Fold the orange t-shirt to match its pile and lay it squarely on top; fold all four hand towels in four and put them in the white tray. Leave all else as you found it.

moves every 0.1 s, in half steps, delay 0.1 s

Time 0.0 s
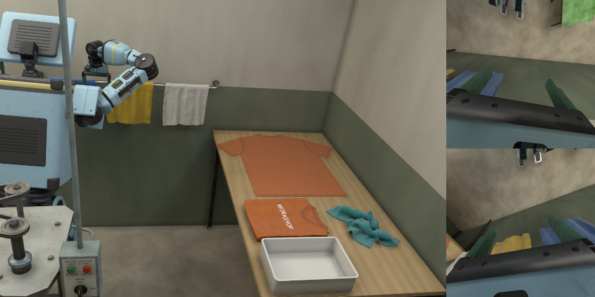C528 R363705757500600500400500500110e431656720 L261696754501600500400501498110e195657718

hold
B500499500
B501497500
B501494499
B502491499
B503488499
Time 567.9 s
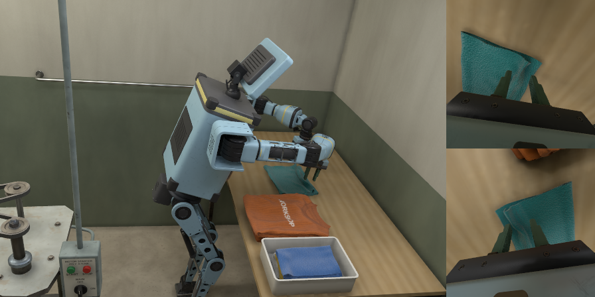C528 R645777699488599499401488499038e617705633 L638777753489599497593511535038e576717789

R455488498498534493500 L515488490503466494500
R448488500498534493500 L515490490501466496500e508490494
R446490501499534496500 L515490487501466496500
R446492501499534496504 L517492486503466494504
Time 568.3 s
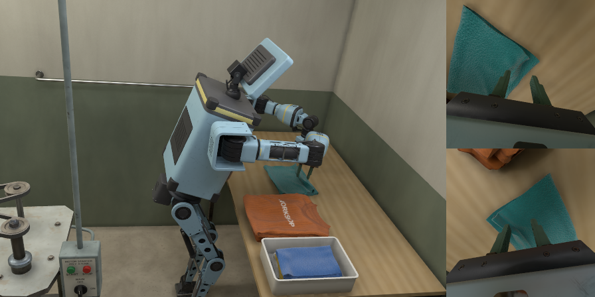C528 R634775699493600501403493524042e618701627 L642774751494600497581507558042e578716788

R446494504499534496500 L517494483504466496500
R449494504498536493500 L514496483504466496500
R456496505498536493500e500482503 L511496483503466494500
R462498508499534496503e499484510 L508498483503466494504
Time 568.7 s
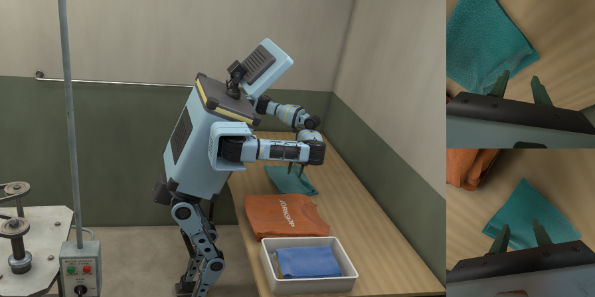C528 R624773700498600501413498548046e618698626 L645773747498600499564502577046e579716785

R468500510499534499500 L507500481503466497500
R472502512499534499500 L504504482500466500500
R472504515500534500500 L504506479500466500500
R473506519500534500504 L502506477500466500504
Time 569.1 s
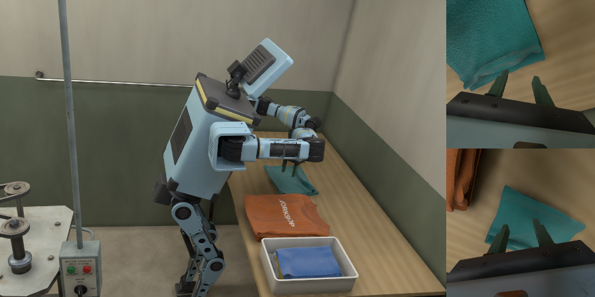C528 R617774703499600500428499569049e618697629 L646774743499600500542500591050e581717783

R475508520500534500500 L504506476500466500500
R475510523500534500500 L502510474500466500500
R475512526500534500500 L502512472499466499500
R476514527500534500504e493506530 L502514472499466499504
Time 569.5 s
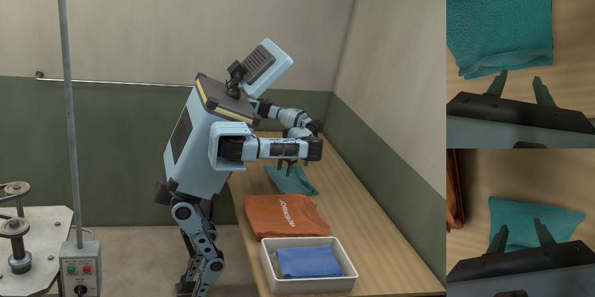C528 R611776708500600500448500585053e617699634 L647776738500600500517500599054e582719779

R479516527500534500500e492506531 L502516472500466500500
R481516529500532500500e492508531 L501516473500468500500
R485516527500528500500 L501516473500472500500e507506484
R488514524500524500500 L500516477500476500500e505504486
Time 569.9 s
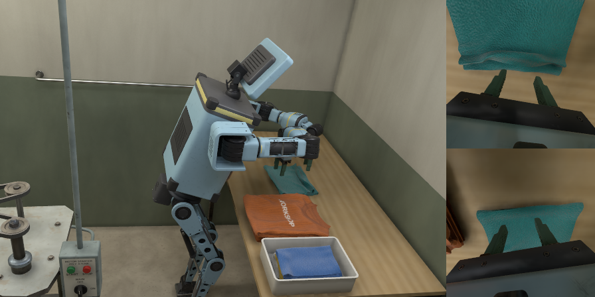C528 R607780714499600500470500595057e615701641 L647780732500600500493500600058e584722775

R492510520500520500500 L500510480500480500500
R493510516500516500503 L498508484500486500503
L498506493500492500500
L500502497
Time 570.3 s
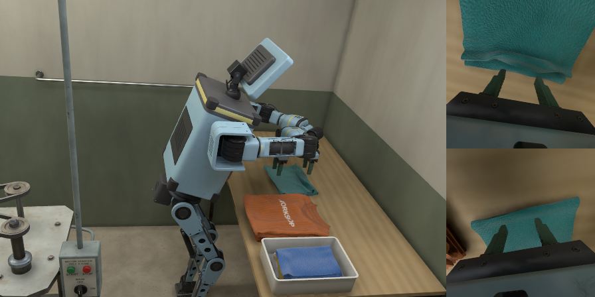C528 R606781717499600500481500598060e614703645 L647781729500600500481500598061e584722772

hold
hold
hold
R499500501
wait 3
R501504501 L493502499499500504500
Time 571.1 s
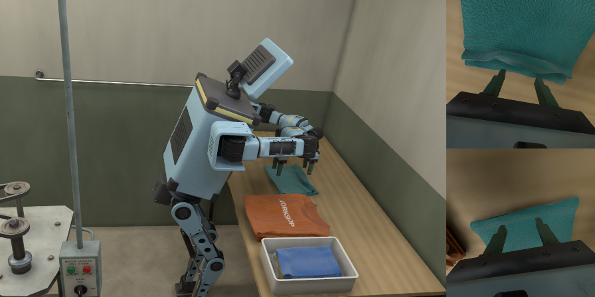C528 R606781717500600500481500598060e614703645 L647781729500600500481500598061e584723772

R503508500 L486502497497500511500
R503512500 L482506496497500517500
R503516500 L479508493496500521500
R503520500 L474512492496500524500
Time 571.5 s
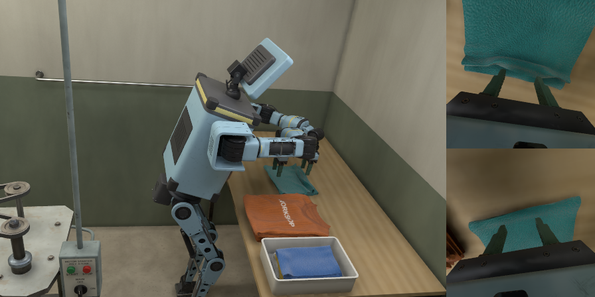C528 R607784718500600500481500598060e613704645 L643783728488599498481500598061e585723770

R503520500 L473512493496500524500
R503520503 L476514493495500526500
R503522503 L479516496496500524500
R504524501 L479520496498500520500
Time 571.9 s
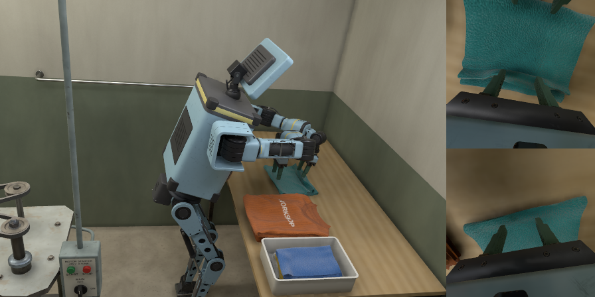C528 R607788718500600500481500598060e613707646 L638786726470595494481500598061e586725764

R504524501 L482524496497500514500
R504522501 L486528497497500511500
R503522500 L489528497499500507500
R503518500501500501500 L491524497500500506500
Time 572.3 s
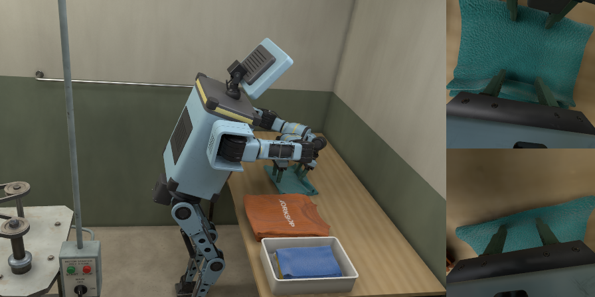C528 R608794718500600500481500598060e612711646 L634791725462592492482500598061e586728761

R503514500501500501497 L494518500
L497510500500500503500
R500504500
L500500500500500500497
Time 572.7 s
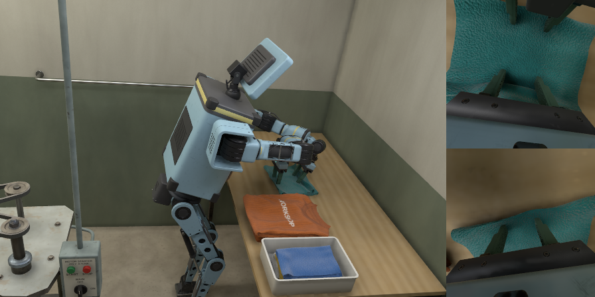C528 R608795718499600500481499598058e612712646 L633794725459591492481500598061e586729759

hold
hold
R500504500500500500503
hold
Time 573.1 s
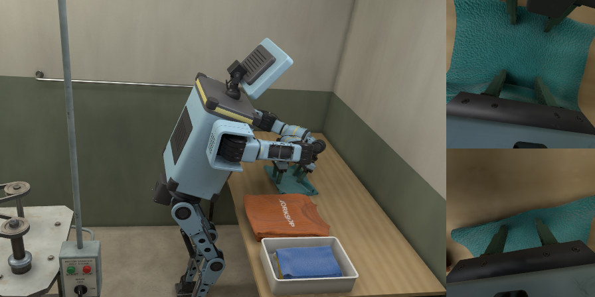C528 R608795718499600500481499598060e612712646 L633794725460591492481500598058e586729759

hold
hold
L509500503500500497503
L517500503501500493500
L520502502501500490497
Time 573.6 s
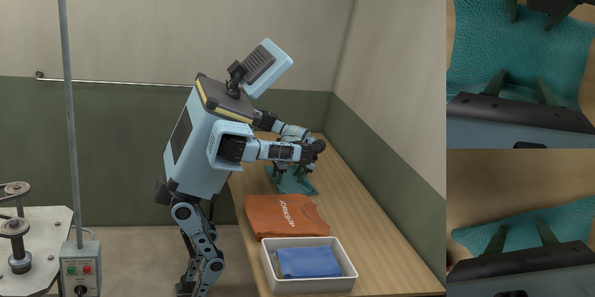C528 R608795718499600500481499598060e612712646 L635794726462592493481500598061e586728759

L518502504501500490500
L518502504503500491500
L520500502503500491500
R500504500500500500497 L518502504501500490500
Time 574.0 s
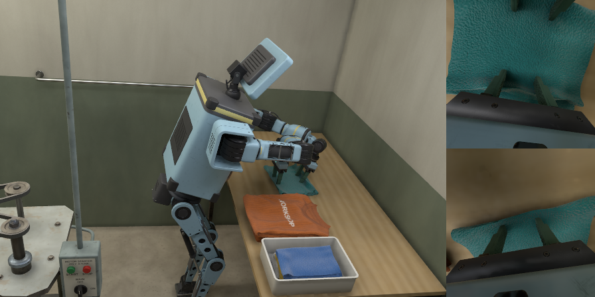C528 R608795718499600500481499598060e612712646 L639794726468595494481500598058e587728759

L520502505501500490500
L520502505501500490503
L520502502501500490503
L521502504501500490497
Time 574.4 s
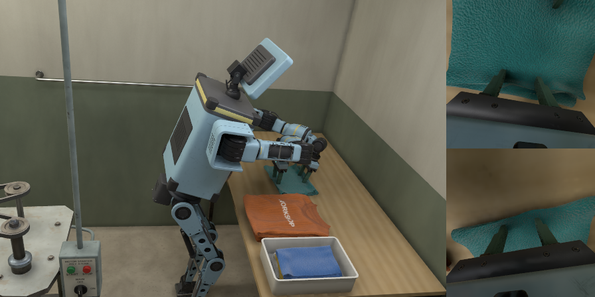C528 R609795718500600500481500598057e612712646 L642794727475597495481500598061e587727759

L523502505501500490500
R496504499499500501503 L526500505503500489500
L526500505504500487500
L524502507503500489500
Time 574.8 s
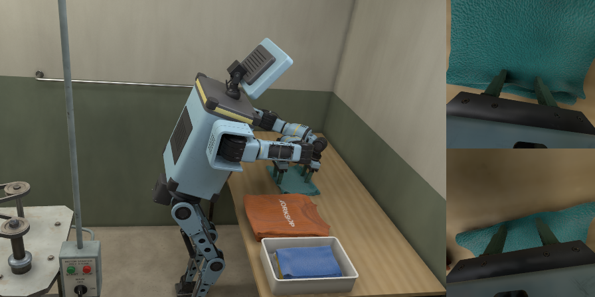C528 R609795718500600500481500598060e612712647 L646794728481598497482500598058e587727759

L524502507501500487500e503492506
R494504500500500503497 L523500505501498487503
L521500504503498489500
L518500504503500491500
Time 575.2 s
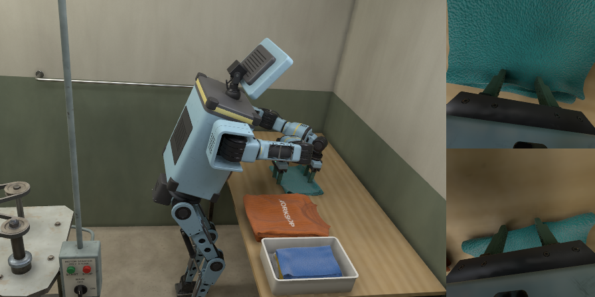C528 R608796718499600500481500598057e612712647 L651794729489599498481500598061e587726759

L517496503503500491497
L513492501501500493500
L507486501500500494490
R500500500500500500503 L504482501500500494500
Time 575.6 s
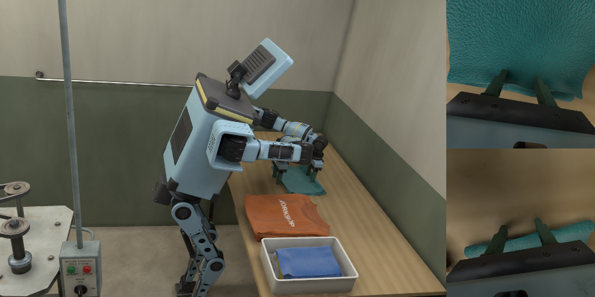C528 R608795718499600500481500598057e612712647 L653793729494600499481500598050e588725760

L500482500500500494510
L496482499501500496500
L490482499501500496500
L487480499501500496500
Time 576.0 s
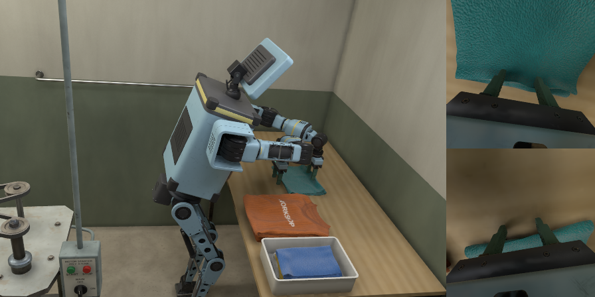C528 R608795718499600500481500598060e612712646 L653788729498600500481500598060e587724765

L486480497500500497500
L490488499
L496496499
L499500499500500500500
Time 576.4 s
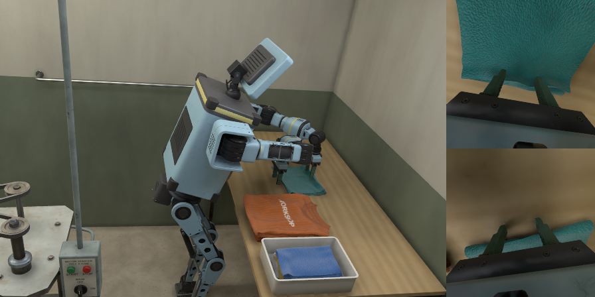C528 R608795718499600500481500598060e612712646 L651786729499600500481500598060e586723768

hold
hold
R500494500501500499500
R503486500501500496500 L500502500
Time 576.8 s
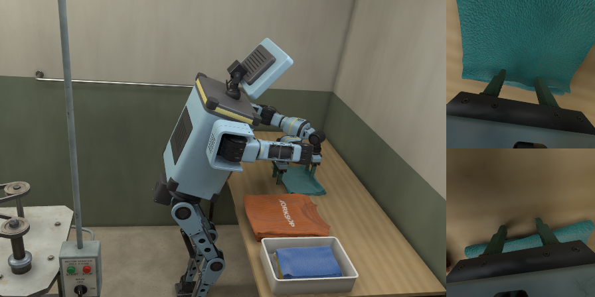C528 R608795718499600500481499598060e612712646 L651786729500600500481500598060e586723768

R503480500500500494500e504478501
R503478500500500494500e504476501 L501502499
R504476501501500493500e504478499 L503504500
R510476501503500491500e503480497 L503504500
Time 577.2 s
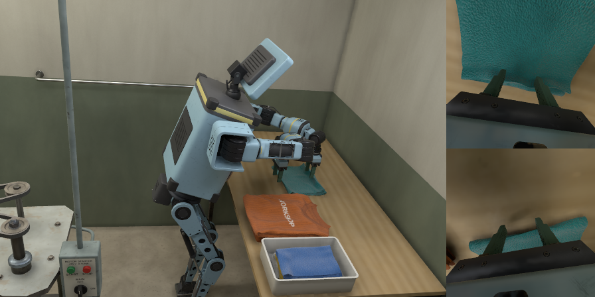C528 R609790718504600501481500598060e613707646 L651786729500600500481500598060e586724768

R510484501503500491500e501484499 L503506500
R514492503503502491500 L503506500
R521498504503500489500 L500510500
R530500507503500486500 L503512500
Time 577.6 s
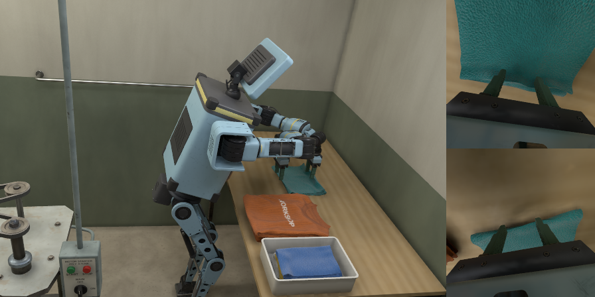C528 R612788719511599503481499598060e613705646 L651788729500600500481500598060e586724767

R531500508503500486500 L503514500
R533502506503500486500 L503514500
R526502505503500489500 L503514500
R516506504503500491500 L501514501
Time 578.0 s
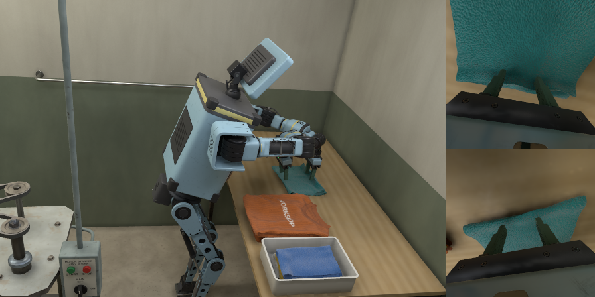C528 R619788720521598505481500598060e613704647 L652791728500600500481500598060e586725765

R509512503 L501514501
R504518501 L501514501
R504518501 L501512499
R503518500 L501510499
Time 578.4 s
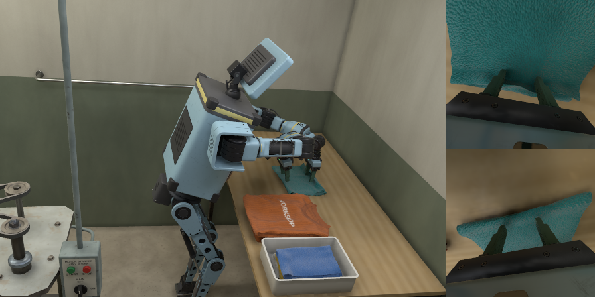C528 R621791720523597505481499598060e612706647 L652794729499600500481500598060e586727764

R500516500 L500506500
R500514500e497502506 L500506500
R501506501500500500497
R500502500500500500490
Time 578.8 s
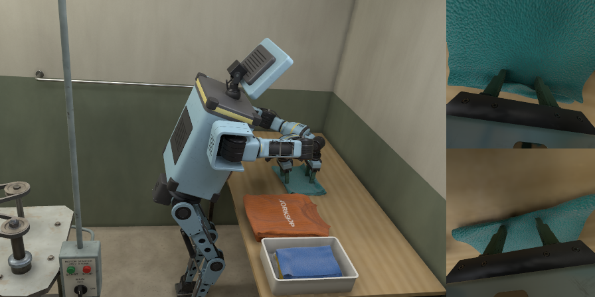C528 R621794720523597505481499598057e612707648 L652795729500600500481500598060e586727764

R500502500500500500503
hold
hold
hold
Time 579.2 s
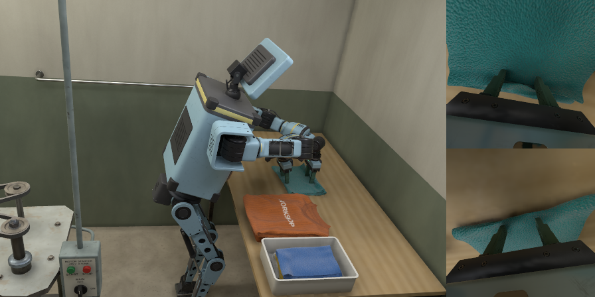C528 R621794720523597505481499598060e612707648 L652795729500600500481500598060e586727764

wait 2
R501502499 L499502501
R501504496 L499504501
R503506497 L500506503
R501508499 L500508503
hold
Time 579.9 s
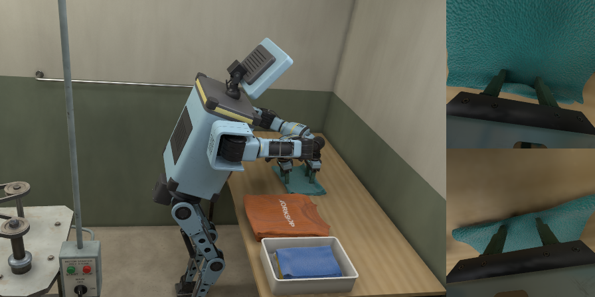C528 R621794720523597505481499598060e612708648 L652795729500600500481500598060e585727764

hold
R503506500 L499508501
hold
R501508499500500500492 L499508501500500500492
hold
R503506500
